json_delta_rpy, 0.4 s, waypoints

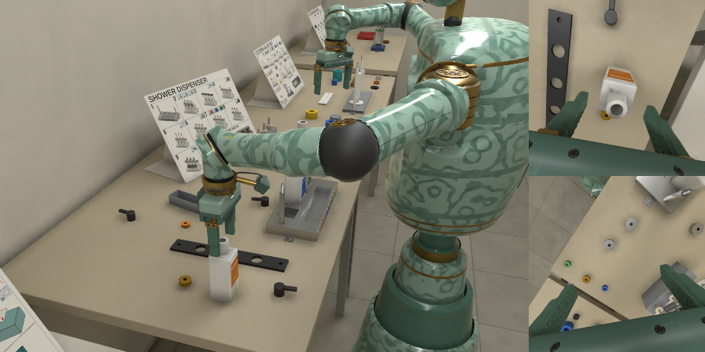R 363 -328 275, 1 1 -100, 64 77 1, 110. L 458 405 147, 0 0 -100, 1 100 0, 74. Base. Camera 124 1206 730, 26 -86 -45, -96 -29 0

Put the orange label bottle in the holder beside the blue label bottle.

{"left": {"position": {"x": 0.0, "y": -0.9, "z": -40.1}}, "base": {"forward": -0.1, "left": -0.1, "turn_left": 0.0}}
